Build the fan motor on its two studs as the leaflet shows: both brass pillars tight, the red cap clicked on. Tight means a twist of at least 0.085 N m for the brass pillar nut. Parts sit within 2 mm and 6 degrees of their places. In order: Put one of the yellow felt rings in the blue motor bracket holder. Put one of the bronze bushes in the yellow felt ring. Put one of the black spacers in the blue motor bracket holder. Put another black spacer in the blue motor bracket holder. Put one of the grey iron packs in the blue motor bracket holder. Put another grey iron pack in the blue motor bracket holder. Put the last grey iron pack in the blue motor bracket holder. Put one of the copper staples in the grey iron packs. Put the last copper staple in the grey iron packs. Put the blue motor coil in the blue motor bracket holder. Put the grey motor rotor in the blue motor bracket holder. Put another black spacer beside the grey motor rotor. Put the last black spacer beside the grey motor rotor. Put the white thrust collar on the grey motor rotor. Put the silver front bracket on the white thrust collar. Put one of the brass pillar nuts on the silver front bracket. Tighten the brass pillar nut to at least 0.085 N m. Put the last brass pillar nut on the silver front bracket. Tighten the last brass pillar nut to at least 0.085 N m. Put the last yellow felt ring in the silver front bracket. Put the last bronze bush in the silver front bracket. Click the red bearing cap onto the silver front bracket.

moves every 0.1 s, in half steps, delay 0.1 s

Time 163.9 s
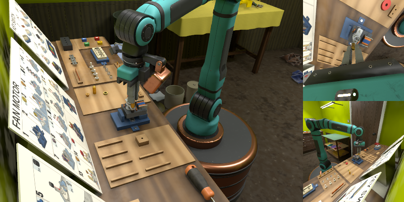C536 R495621416500600500555500584011

R500498503500628500500
R500498503500628500500
R501498503500626500500
R499498502500626500500
R500498502500626500500
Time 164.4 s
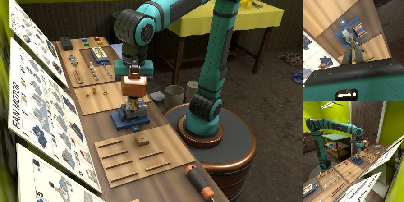C536 R495621416500600500600500498011

R500498502500626502500
R501498502501626502500
R499498503501628502500
R500498503500628500500
R500498503500626500500
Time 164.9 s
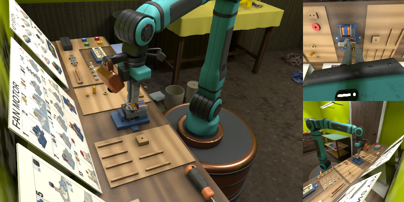C536 R495621416500600500552500415011

R501498503500626500500
R500498502502626500500
R500498502502626500500
R500498502500626500500
R499498503500628500500
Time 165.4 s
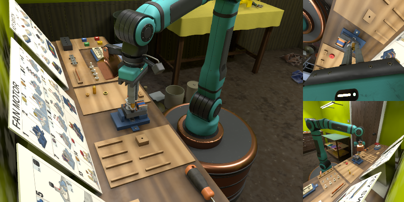C536 R495621416500600500456500410011

R499498503500628500500
R500498503500626500500
R501498503500626500500
R501498503500602500500
R500498502500560500500
